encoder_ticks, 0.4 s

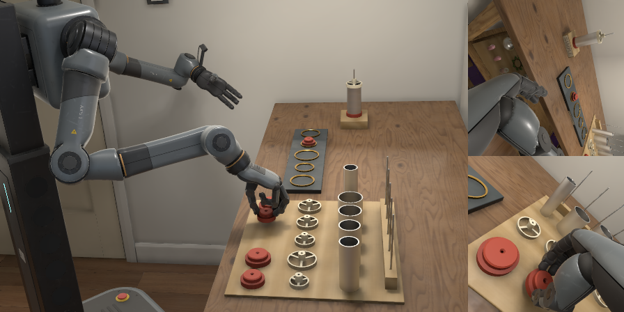R joints -34 18 22 121 13 -61 26, 312 -539 49, -1 0 -100, 76 -65 0, 30, tips 17 22 123, 25 66 124, 6 70 124, -13 40 64. L joints 42 34 -49 38 -43 67 -161, 632 95 137, -33 -94 3, -68 26 68, 96, tips 17 13 122, 29 -106 123, 6 -107 125, -18 -107 121. Torso joints 680. Base. Camera -513 -1656 821, 50 76 -41, 81 -58 -8
1663,2249,2293,3426,2192,1354,2346,30,17,22,123,25,66,124,6,70,124,-13,40,64,2528,2429,1491,2485,1562,2809,211,96,17,13,122,29,-106,123,6,-107,125,-18,-107,121,680,0,0,2048

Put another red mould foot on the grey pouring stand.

1693,2262,2211,3494,2150,1289,2364,15,18,32,122,25,61,123,6,64,123,-13,40,60,2528,2429,1490,2484,1562,2809,211,96,17,13,122,29,-106,123,6,-107,125,-18,-107,121,680,0,0,2048
